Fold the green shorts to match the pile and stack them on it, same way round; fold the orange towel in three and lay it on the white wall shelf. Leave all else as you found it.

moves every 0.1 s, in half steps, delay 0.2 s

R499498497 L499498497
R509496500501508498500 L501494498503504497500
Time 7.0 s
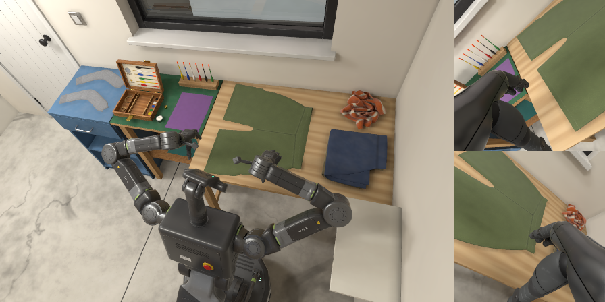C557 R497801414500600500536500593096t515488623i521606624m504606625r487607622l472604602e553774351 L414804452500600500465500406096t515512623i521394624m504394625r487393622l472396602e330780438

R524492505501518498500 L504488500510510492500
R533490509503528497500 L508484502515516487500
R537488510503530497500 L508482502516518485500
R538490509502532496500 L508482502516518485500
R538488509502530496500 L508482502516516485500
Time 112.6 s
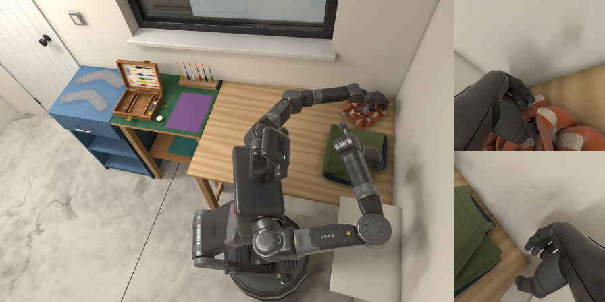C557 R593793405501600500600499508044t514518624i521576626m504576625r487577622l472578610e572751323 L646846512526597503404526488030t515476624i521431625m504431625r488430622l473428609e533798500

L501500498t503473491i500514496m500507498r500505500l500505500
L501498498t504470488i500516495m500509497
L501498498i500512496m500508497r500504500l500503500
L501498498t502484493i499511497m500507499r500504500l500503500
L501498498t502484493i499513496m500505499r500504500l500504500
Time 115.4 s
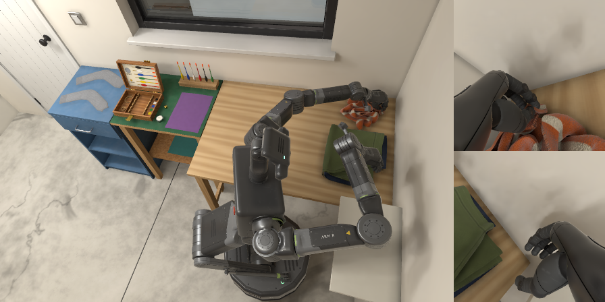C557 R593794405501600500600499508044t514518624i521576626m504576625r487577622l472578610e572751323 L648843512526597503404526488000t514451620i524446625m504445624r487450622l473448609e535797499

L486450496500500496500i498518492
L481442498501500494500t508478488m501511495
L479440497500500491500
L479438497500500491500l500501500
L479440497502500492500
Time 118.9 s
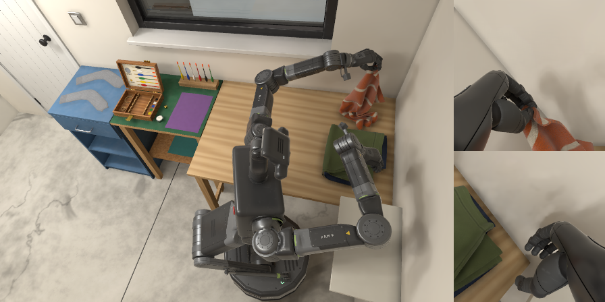C557 R593794405501600500600499508044t514518624i521576626m504576625r487577622l472578610e572751323 L626771511561579507422561491000t510451620i519443626m503444625r487450622l473449609e505777516

hold
hold
hold
hold
hold
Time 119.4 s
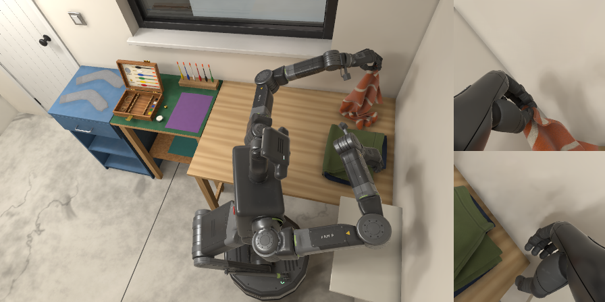C557 R593794405501600500600499508044t514518624i521576626m504576625r487577622l472578610e572751323 L626771511561579507422561491000t510451620i519443626m503444625r487450622l473449609e505777516

hold
hold
hold
hold
hold
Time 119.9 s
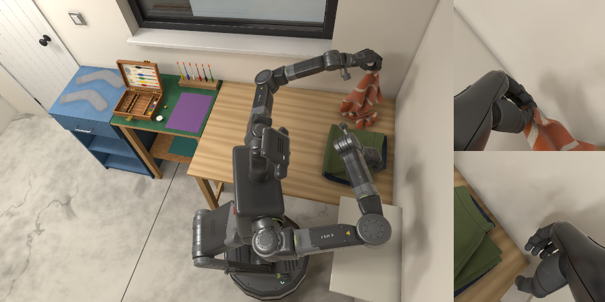C557 R593794405501600500600499508044t514518624i521576626m504576625r487577622l472578610e572751323 L626771511561579507422561491000t510451620i519443626m503444625r487450622l473449609e505777516

hold
hold
B497500503
B487499513
B473497528
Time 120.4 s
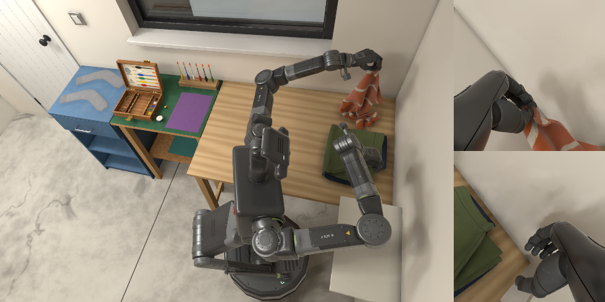C557 R593794405500600500600500508044t514518624i521576626m504576625r487577622l472578610e571751323 L626771512561579507422561490000t510451620i519443626m503444625r487450622l473449609e504777516

B459496542
B449494553
B445493557
B445493557
B450495551
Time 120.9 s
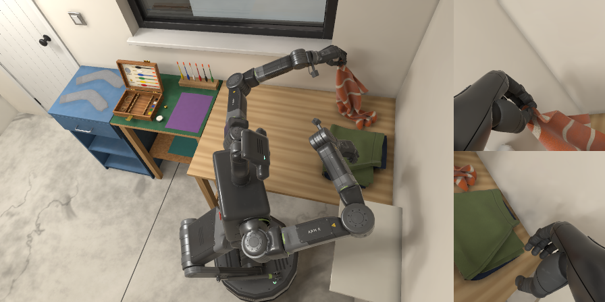C557 R568793417501600500598499522044t514518624i521576626m504576625r487577622l472578610e561751332 L585771528560579516424562479000t511451620i519443626m503444626r487450622l473449609e471776515

B459496543
B471497531
Li501520491 B486498516
hold
hold
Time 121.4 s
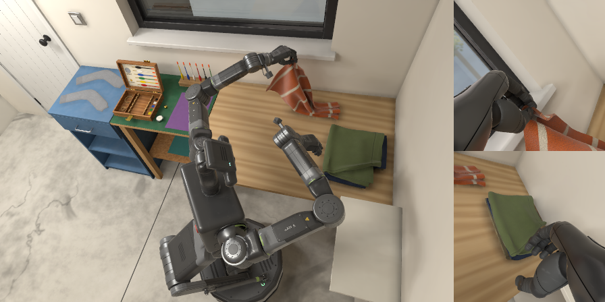C557 R537793426501600500593499538044t514517624i521576626m504576625r487577622l472578610e543752342 L536770538557578525429562468000t510451620i518443626m503444626r487450622l473449609e421777506

L506502501
hold
hold
hold
hold
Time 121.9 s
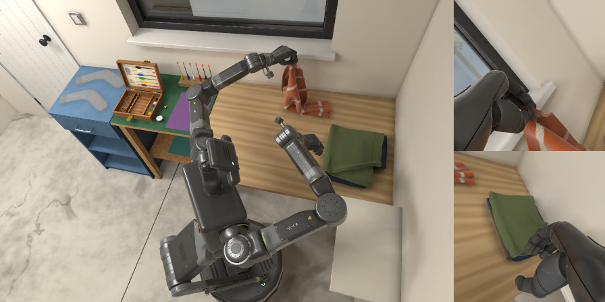C557 R540794427500600500593500537044t514517624i521576626m504576625r487577622l472578610e544751342 L539771538556579525428561467000t510451620i518443626m503444626r487450622l473449609e422777506

hold
hold
hold
hold
hold
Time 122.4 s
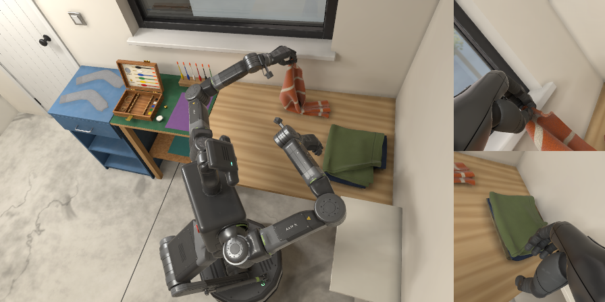C557 R539794427500600500593500537044t514517624i521576626m504576625r487577622l472578610e543751342 L538771538556579525428561467000t510451620i518443626m503444626r487450622l473449609e422777506

hold
hold
hold
hold
hold
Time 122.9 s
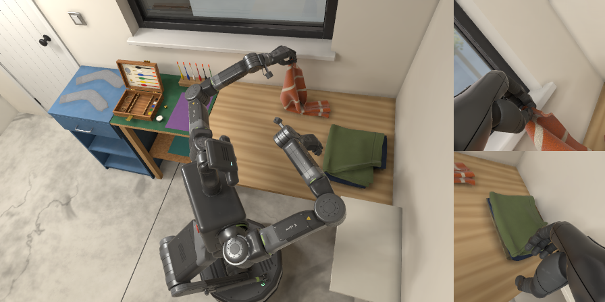C557 R539794427500600500593499537044t514517624i521576626m504576625r487577622l472578610e543751342 L538771538556579525428561468000t510451620i518443626m503444626r487450622l473449609e422777506

hold
hold
hold
hold
hold
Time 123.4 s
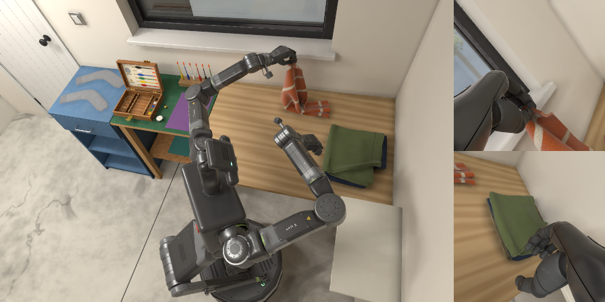C557 R539794427500600500593499537044t514517624i521576626m504576625r487577622l472578610e543751342 L538771538556579525428561467000t510451620i518443626m503444626r487450622l473449609e422777506

hold
hold
hold
hold
hold
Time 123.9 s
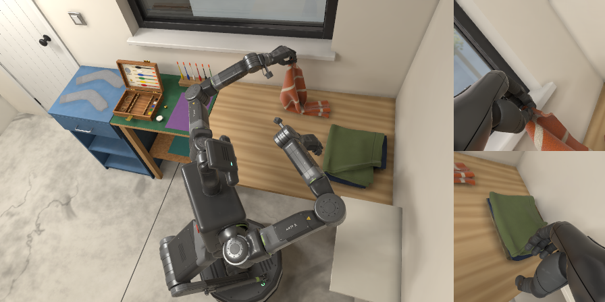C557 R539794427500600500593499537044t514517624i521576626m504576625r487577622l472578610e543751342 L538771538556579525428561467000t510451620i518443626m503444626r487450622l473449609e422777506

hold
hold
hold
hold
hold
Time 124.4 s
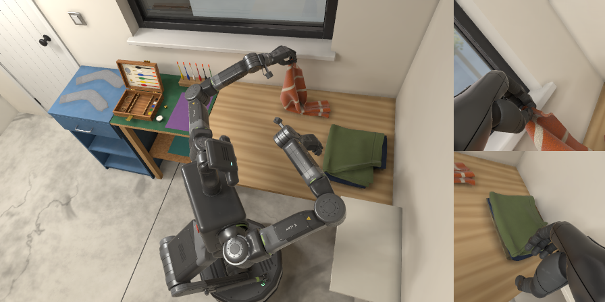C557 R539794427500600500593499537044t514517624i521576626m504576625r487577622l472578610e543751342 L538771538556579525428561467000t510451620i518443626m503444626r487450622l473449609e422777506

hold
hold
hold
L467480489501500498500
L437462484502500496500
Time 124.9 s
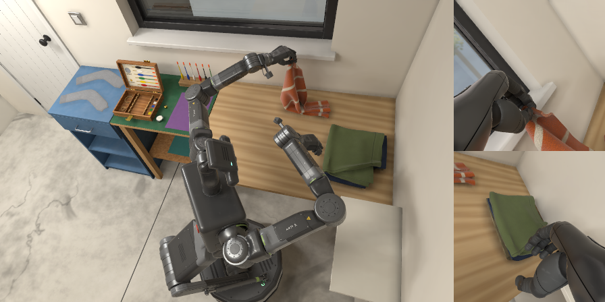C557 R539794427500600500593499537044t514517624i521576626m504576625r487577622l472578610e543751342 L538771538556579525428561467000t510451620i518443626m503444626r487450622l473449609e422777506

L418450482503500495500
L416452481503500495500
L419454480502500496500
L422454482502500496500
L422454482502500496500
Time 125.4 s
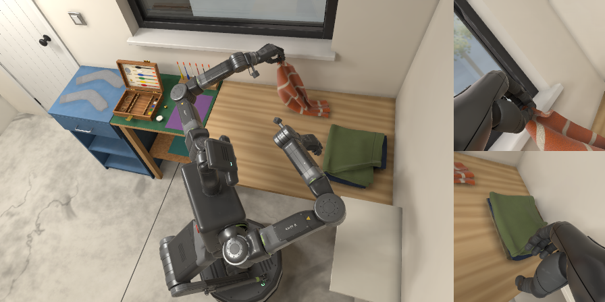C557 R539793427501600500593499537044t514517624i521576626m504576625r487577622l472578610e543751342 L522762535559576527431565468000t510451620i518443626m503444626r487450622l473449609e407770503

L423456480502500496500
L431460468502500496500e433478458
L439468455502498496500
L445472448
L447474447501498498500
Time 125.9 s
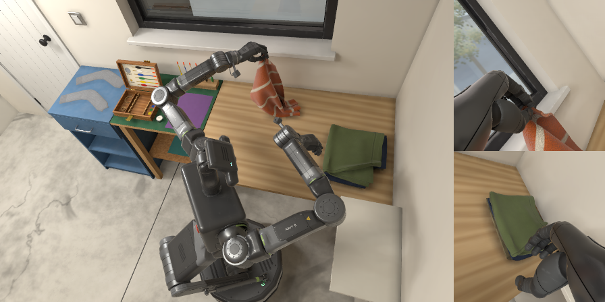C557 R539794427500600500593499537044t514517624i521576626m504576625r487577622l472578610e544752342 L503752530561574528433567469000t510451620i518443626m503444626r487450622l473449609e388760493

L447474447501498498500
L447474447501498498500
L447472447501498498500
L447472447501498498500
L446474449501498498500
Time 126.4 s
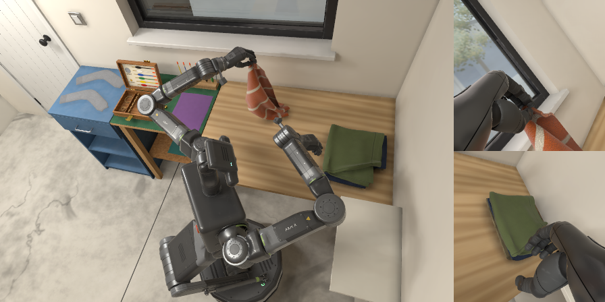C557 R539793426501600500593499537044t514517624i521576626m504576625r487577622l472578610e543752342 L490746517562572530435569468000t510451620i518443626m503444626r487450622l473449609e374758481

L446474449501498498500
L449474448501498498500
L452474451501498498500
L470484469
L489492486
